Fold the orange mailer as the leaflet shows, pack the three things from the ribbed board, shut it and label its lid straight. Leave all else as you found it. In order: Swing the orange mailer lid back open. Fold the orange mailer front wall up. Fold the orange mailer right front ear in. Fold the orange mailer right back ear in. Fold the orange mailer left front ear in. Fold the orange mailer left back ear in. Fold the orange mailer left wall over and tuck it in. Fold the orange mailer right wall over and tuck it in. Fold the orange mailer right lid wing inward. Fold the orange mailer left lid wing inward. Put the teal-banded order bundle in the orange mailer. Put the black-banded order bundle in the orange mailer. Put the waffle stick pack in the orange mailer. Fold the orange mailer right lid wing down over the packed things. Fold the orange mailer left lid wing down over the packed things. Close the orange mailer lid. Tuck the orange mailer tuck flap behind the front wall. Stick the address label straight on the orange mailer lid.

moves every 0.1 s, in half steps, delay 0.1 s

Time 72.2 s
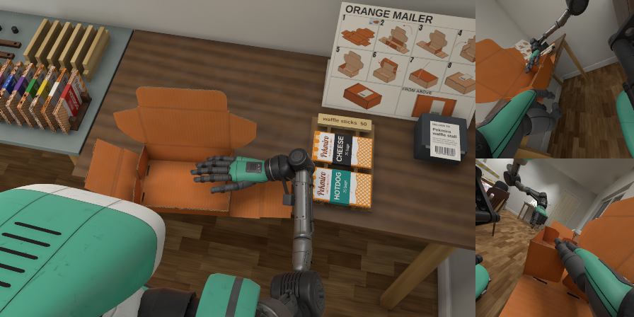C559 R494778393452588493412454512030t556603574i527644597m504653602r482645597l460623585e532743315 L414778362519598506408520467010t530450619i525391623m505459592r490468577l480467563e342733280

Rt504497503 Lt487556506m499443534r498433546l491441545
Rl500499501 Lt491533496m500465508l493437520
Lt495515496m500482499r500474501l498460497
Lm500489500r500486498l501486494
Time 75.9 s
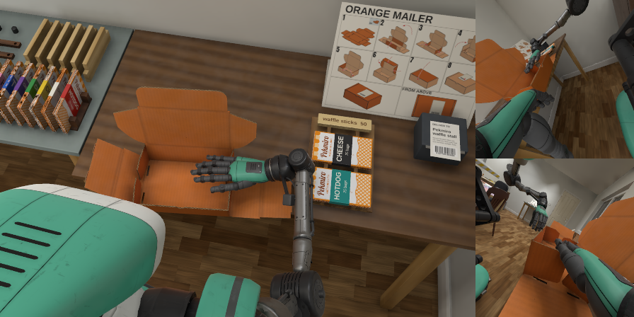C559 R494778393452588493412454512029t554604575i527644597m504653602r482645597l459628578e532743315 L414778362519598506408520467096t515512623i521394624m504393625r488393621l473399604e342733280

Rl500501497
Rl500501496
Rt505497502l500501496
Rl499501496
Rl499501497
Rl499500497
Rt505497501l499500497
Rl499500497
Rt507497501l499500497 L524500497500498500500t500490501i500510501m500506500r500506500l499505503
Rt508496502l499500497 L563498490500494500500t500485501i500515501m500511500r500512500
Rl499500497 L591494484502492498500t500492501i500507501m500512500r500512500l500505502
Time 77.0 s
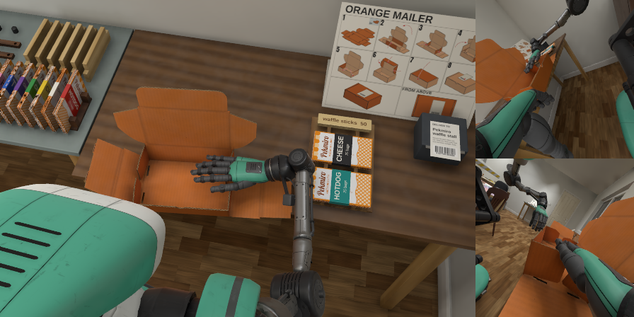C559 R494778393453588493412454512029t555604574i527644597m504653602r482645597l459628578e532743315 L417778361519598506408520466092t515506624i521401625m504397625r488397622l472402606e344735281

Rl499500497 L601492485502490498500t500494500i500505500m500505500r500505500l500504501e552546497
Rl500500497 L599492487502488498500m500505500r500504500e568550493
L597492489502486498500t500495500i500502500m500501500e575548490
Rt504497502l500501497 L595492490501486496500t500486500i500506500m500504500e581542487
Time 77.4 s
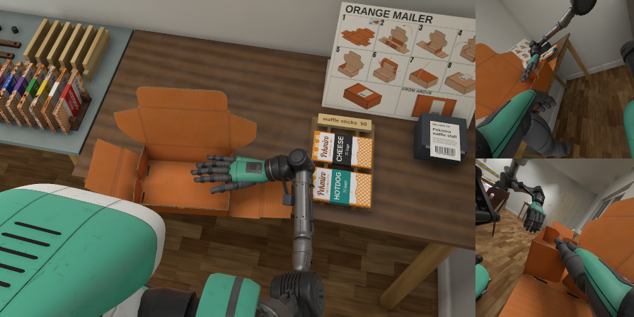C559 R494778393453588493412454512030t556604574i527644597m504653602r482645597l459628577e532743315 L437777358520598509411522460075t515498624i521409625m504407625r488407621l473411609e356744280

Rl500498502 L594492492503484496500t499500500i500501500m500502500
Rl500497504 L594494494503482496500t500504500
Rl500494507 L596494496505480493500e581522483
Rl500497504 L598492497507478489500e560518496
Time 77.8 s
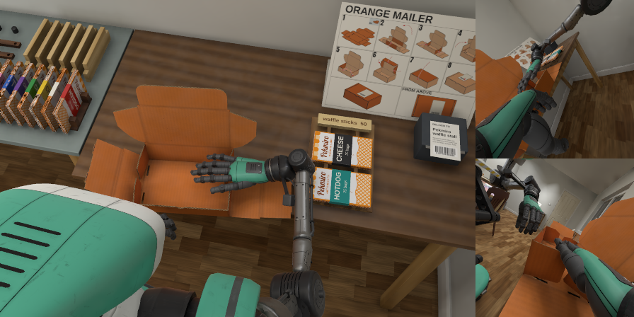C559 R494778393452588493412454513029t555604574i527644597m504653602r482645597l459626578e532743315 L457775356521597513417525449071t515496624i521410625m504409625r488408621l473411609e375751276

Rl500498504 L599492501510476487500i500499500e547514506
L591490504511476489500e546512510
Rl500499503 L578490508511480491500e544510512
Rl500498503 L558492515507484493500e537512519
